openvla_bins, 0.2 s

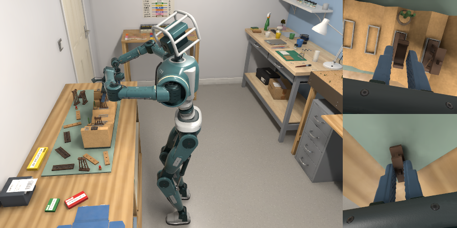R -430 -220 2202, 0 84 55, -94 -19 28, 13. L -457 -99 1837, -31 81 50, -8 -55 83, 21. Base. Camera 1047, 0 -84 -54

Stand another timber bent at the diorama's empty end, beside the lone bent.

128 115 115 128 132 130 19 128 128 128 128 128 128 67 128 128 128
